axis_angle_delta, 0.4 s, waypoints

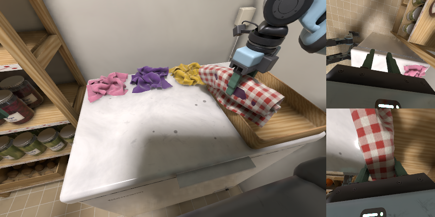R 462 -328 133, 1 2 -100, 26 -97 -1, 58. L 482 297 153, 0 1 -100, 100 -4 0, 34. Base. Camera 212 -21 391, 65 -18 -74, -26 -96 0

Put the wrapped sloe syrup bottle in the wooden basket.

right position: -0.7 -5.3 0.1; rotation: -0.02 0.01 -1.00 10.4; gripper: 4.8
left position: 0.0 0.0 0.0
base: 0.0 0.0 0.0
